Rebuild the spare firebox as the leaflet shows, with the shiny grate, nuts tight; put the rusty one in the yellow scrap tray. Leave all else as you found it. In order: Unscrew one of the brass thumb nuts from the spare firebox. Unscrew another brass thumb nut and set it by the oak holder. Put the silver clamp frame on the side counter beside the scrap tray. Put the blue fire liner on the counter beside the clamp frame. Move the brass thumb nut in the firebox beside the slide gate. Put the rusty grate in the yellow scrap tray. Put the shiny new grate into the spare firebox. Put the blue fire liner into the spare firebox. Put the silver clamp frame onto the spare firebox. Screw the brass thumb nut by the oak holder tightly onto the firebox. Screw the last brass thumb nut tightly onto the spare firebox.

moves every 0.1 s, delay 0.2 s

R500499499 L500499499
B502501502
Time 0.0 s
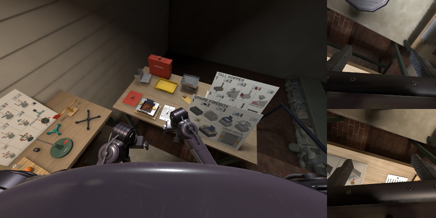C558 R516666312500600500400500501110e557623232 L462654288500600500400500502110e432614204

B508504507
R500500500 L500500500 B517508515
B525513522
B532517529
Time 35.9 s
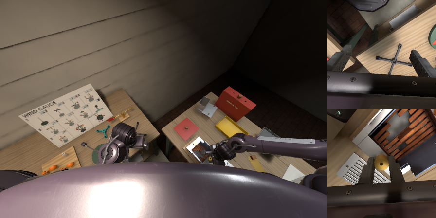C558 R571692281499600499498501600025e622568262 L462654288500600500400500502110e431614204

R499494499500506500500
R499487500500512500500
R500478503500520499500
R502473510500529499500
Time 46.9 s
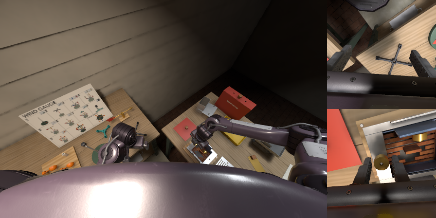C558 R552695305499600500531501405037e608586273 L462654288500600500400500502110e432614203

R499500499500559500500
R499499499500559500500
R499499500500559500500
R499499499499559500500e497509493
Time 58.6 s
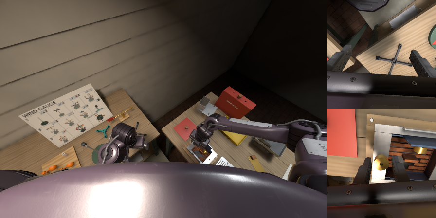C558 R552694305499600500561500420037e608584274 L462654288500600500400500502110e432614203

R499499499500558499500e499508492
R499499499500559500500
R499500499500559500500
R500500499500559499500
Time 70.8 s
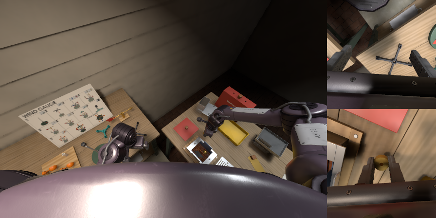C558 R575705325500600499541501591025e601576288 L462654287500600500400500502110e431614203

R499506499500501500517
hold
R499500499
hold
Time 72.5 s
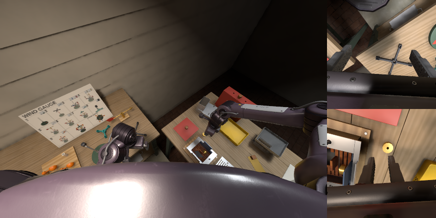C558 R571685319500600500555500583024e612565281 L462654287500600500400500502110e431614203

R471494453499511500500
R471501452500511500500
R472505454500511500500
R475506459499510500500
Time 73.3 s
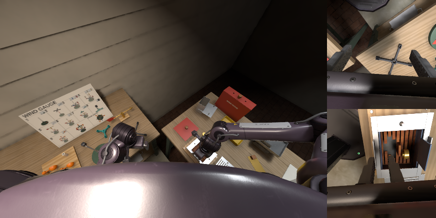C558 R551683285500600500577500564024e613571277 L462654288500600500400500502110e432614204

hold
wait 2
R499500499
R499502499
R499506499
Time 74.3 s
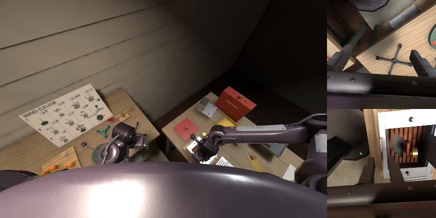C558 R550688283500600500578500563024e611574278 L462654288500600500400500502110e432614204

R500512499
R499507499
R499503499
hold
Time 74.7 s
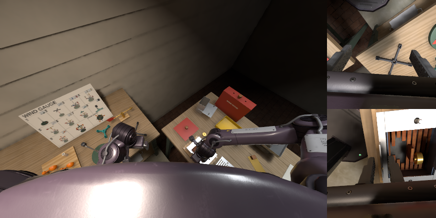C558 R550695283500600499578500563024e609577279 L462654288500600500400500502110e432614203

hold
R500499500500500500476
hold
hold
R499500499
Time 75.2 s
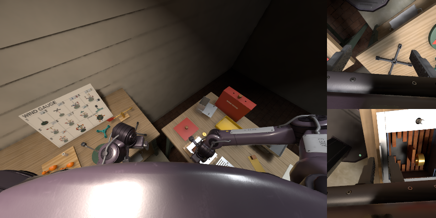C558 R550695283500600499578500563024e609577279 L462654288500600500400500502110e432614204

hold
hold
hold
hold
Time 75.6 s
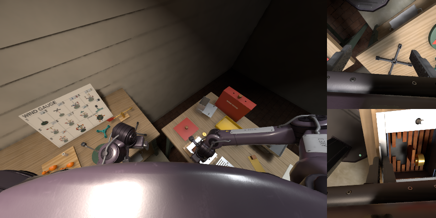C558 R550695283500600499578500563003e609578279 L462654288500600500400500502110e432614204

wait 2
R499492499
R499485499
R500477500
R500471499
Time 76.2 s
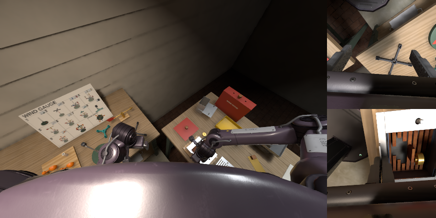C558 R550692283500600499578501563003e610576279 L462654288500600500400500502110e432614203

R501469499
R503471500
R515478505
R530487509
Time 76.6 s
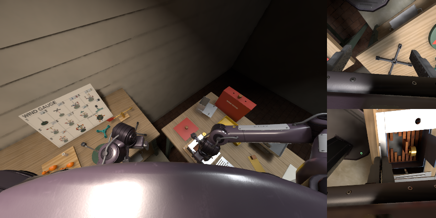C558 R550680283500600499578501563003e614570276 L462654288500600500400500502110e432614203

R545495513
R554501516
R557508517
R554514517501501499500e508490484
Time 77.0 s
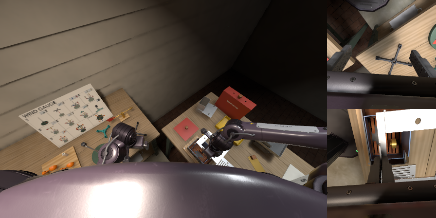C558 R569677289500600499578501563003e623562264 L462654288500600500400500502110e432614203

R548526515
R539537513
R526545508
R515546504
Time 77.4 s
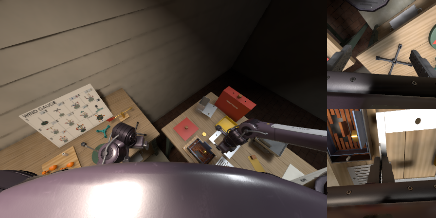C558 R590689296500600499578501563003e623562262 L462654288500600500400500502110e431614204

R506537500
R500524499
R499513499
R499508499500500500521
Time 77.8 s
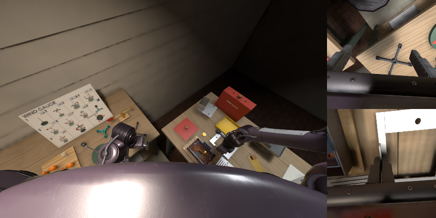C558 R594706297500600499578501563003e618571268 L462654287500600500400500502110e431614203

hold
R499500499
hold
hold
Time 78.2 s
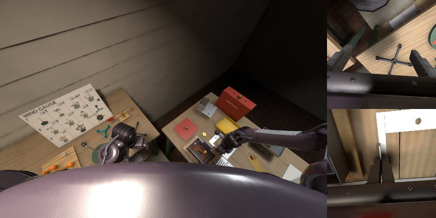C558 R594708298500600499578500563003e617573269 L462654288500600500400500502110e431614204

hold
hold
hold
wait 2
R499494499
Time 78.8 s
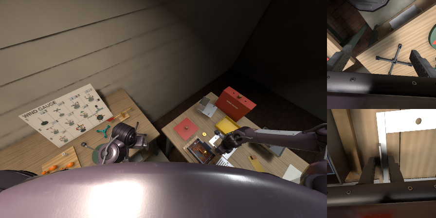C558 R594708297500600499578501563024e617573269 L462654288500600500400500502110e431614203

R499486499501500500503
R499475499
R497465499
R492456500
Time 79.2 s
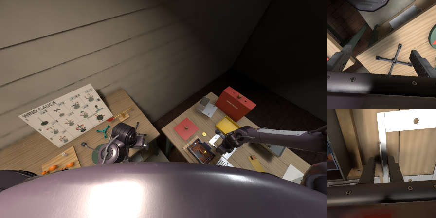C558 R594703297500600500578500563024e620569266 L462654288500600500400500502110e431614203

R484453501
R473459503e504484498
R464470504
R460483504
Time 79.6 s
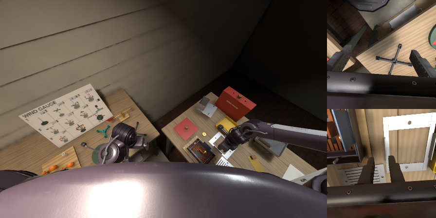C557 R587684298499600500578500563027e624560261 L462654288500600500400500502110e431614204

R462493504
R472498503
R483499501
R492500499
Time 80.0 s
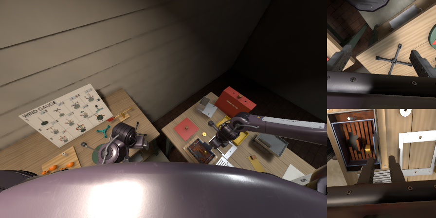C558 R573680300500600500578500563027e621562268 L462654288500600500400500502110e432614203

hold
hold
R499499499
R499500499
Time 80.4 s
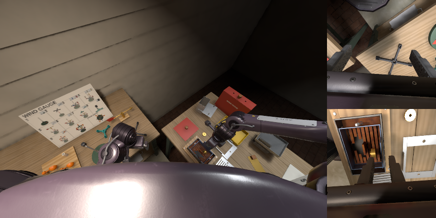C558 R571680300500600500578500563027e620562270 L462654288500600500400500502110e431614204

R499503499
R499508499
R499515499
R499519499500499500500
R500518499
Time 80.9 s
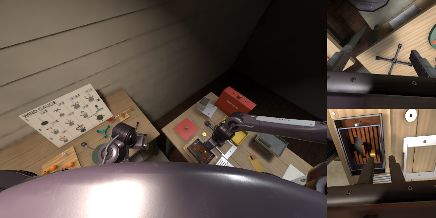C558 R571683300500600500578500563027e619564271 L462654288500600500400500502110e431614204

R499514500
R499509499
R499504499
R499501499
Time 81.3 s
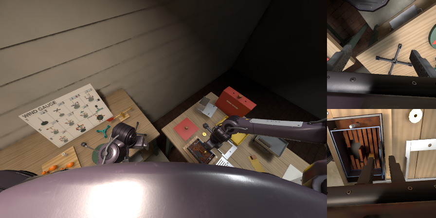C558 R571690300500600499577501563027e617568273 L462654288500600500400500502110e431614203

hold
hold
R499499499500500499474
hold
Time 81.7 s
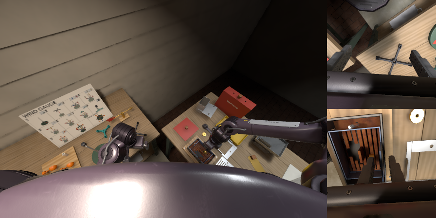C558 R571691300500600500577501563027e617568273 L462654288500600500400500502110e431614203

R499499500
hold
hold
hold
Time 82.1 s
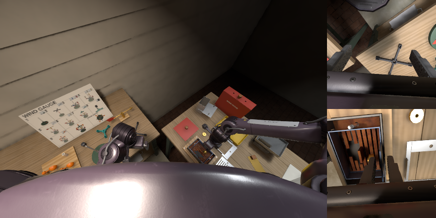C558 R571691300500600500577500563007e617568274 L462654288500600500400500502110e431614203

hold
hold
R499493499
R499485499
R499477499
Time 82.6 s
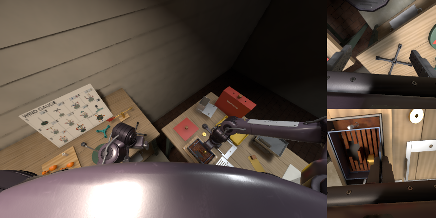C558 R571690300501600500577500563003e617568273 L462654288500600500400500502110e431614203

R499471499
R499469499
R501470500
R512478503
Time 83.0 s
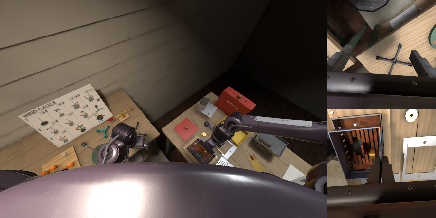C558 R571679300500600500577500563003e620562269 L462654288500600500400500502110e431614203

R525486507
R540495512
R550501515e506491487
R555506516500501501500
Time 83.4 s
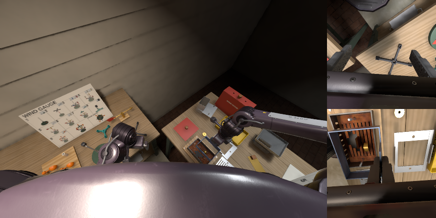C558 R582673304500600500577500563003e624558263 L462654288500600500400500502110e432614203

R554509517
R552514516
R546520514
R531528509
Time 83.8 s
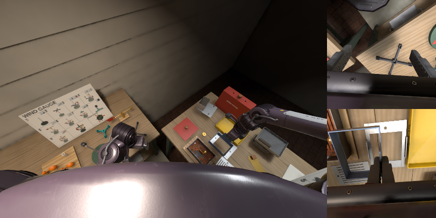C558 R606677311499600499578501563003e625557260 L462654288500600500400500502110e431614203

R516532505
R506529501
R500522499500500499500
R499513498
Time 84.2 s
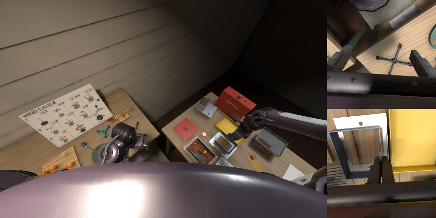C558 R615691314499600499578501563003e621563267 L461654287500600500400500502110e431614203

R499507498500500500523
hold
R499500499
hold
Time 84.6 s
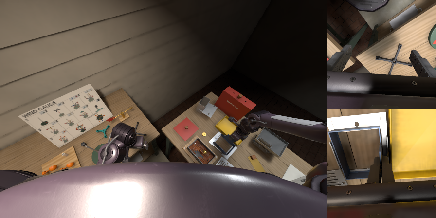C558 R615695314500600499578500563003e620566269 L462654287500600500400500502110e431614203

hold
hold
hold
hold
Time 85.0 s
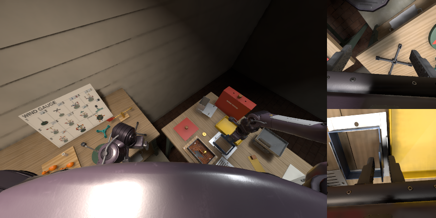C558 R615696314500600499578501563026e619566269 L462654288500600500400500502110e431614203

hold
R499488499500500500516
R498477499500501500500
R495471497499505499500
R489471494497512498500
R480481490494522496500e499494505
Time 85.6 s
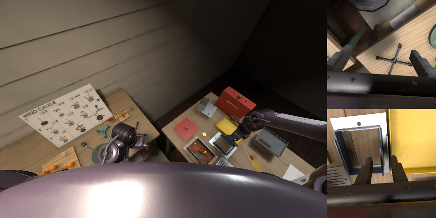C558 R614688314500600499580501560042e622562265 L462654287500600500400500502110e431614203

R472493486492530496500
R469499486490533497500
R469501485489534498500
R469500485490534499500
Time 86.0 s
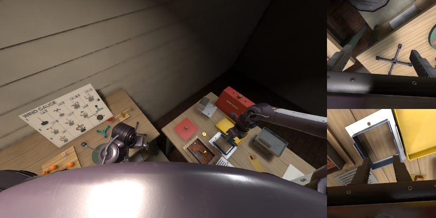C558 R604683309502599487597501523042e621562269 L462654288500600500400500502110e431614204

R469500484490534500500
R469500483489534501500
R469500484490534503500
R468500485491534505500
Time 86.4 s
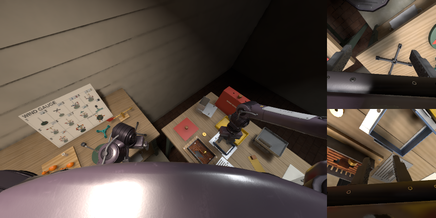C558 R591684302491596472596500472042e618566272 L462654287500600500400500502110e431614203

R469501486491533505500
R470508486493526505500
R472516488495519505500
R476518490497512504500e495511502
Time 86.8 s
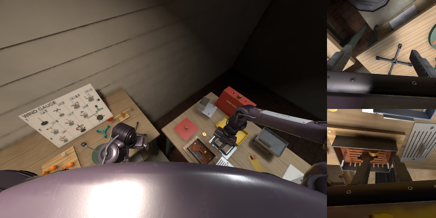C558 R577685296471590469573500431042e618570269 L462654287500600500400500502110e431614203

R482515493498507502500
R490508497
R496503498500501500500
hold
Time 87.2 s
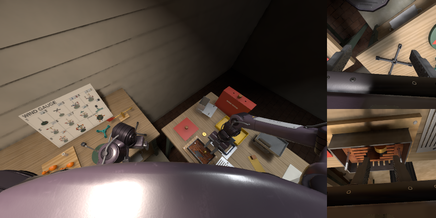C558 R570692293463588470563500422042e616574269 L462654288500600500400500502110e432614203

hold
R499507498
R497516498
R496519497
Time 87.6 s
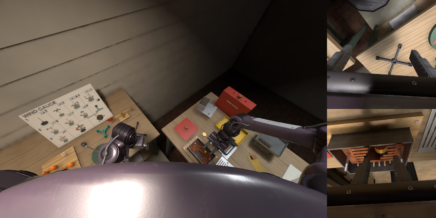C558 R570694293463588470563500422042e616575270 L462654288500600500400500502110e431614204

R497517497
R498513498
R499509498501500500474
R499504499
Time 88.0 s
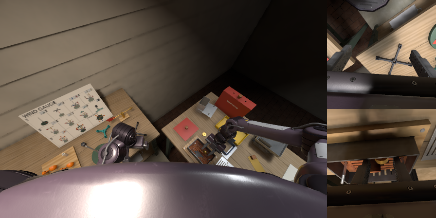C558 R569701292463588470563500422042e613580271 L462654288500600500400500502110e431614203

R499501499500500500500
hold
hold
hold
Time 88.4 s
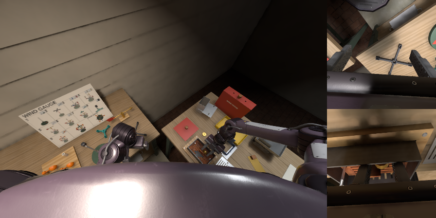C558 R569703292463588470563500422026e612581272 L462654288500600500400500502110e431614203

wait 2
R499489499
R500478499
R500467500
R504462498502500497500
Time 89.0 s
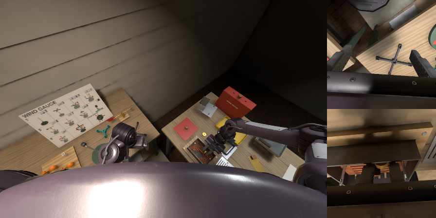C558 R569700292463588470563500422025e614578270 L462654287500600500400500502110e431614203

R523472493510500487500
R543486488518500478500
R552495487523500473500
R555500487524500471500
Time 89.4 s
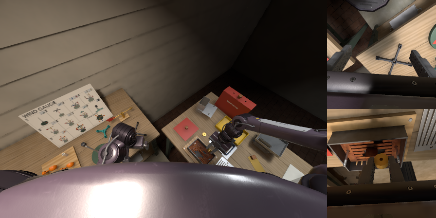C558 R576687291475595480563500422025e624566258 L462654287500600500400500502110e432614203

R554505488523500471500
R553508489522500473500
R549509490520500475500
R544509490518500478500
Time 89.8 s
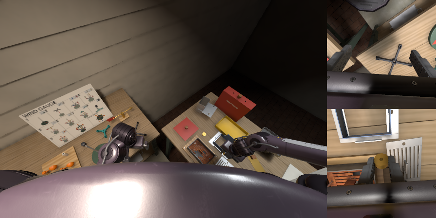C557 R600688286517597514563501422025e628560246 L462654288500600500400500502110e431614204

R541509491517500479500e494522510
R542509490516500479500
R542509491517499478500
R534515493515499480500
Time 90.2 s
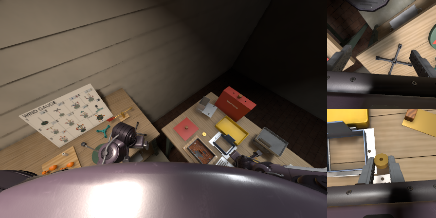C557 R620692282547580538562500422025e626568248 L462654288500600500400500502110e432614204

R520523497513499484500e471558506
R507525499509499489500e473549495
R500522498504499495500e480532493
R498516499
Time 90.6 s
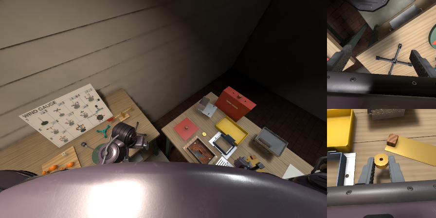C558 R633700279565556552563500422025e615590250 L462654288500600500400500502110e431614204

R497512500
R498507500
hold
hold
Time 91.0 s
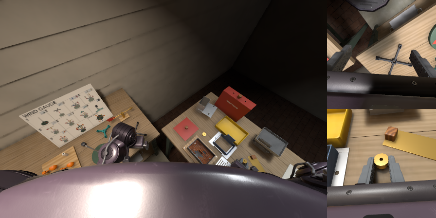C557 R633707279566553553563500422025e612595249 L462654288500600500400500502110e432614204

R499499499501500500517
hold
hold
hold
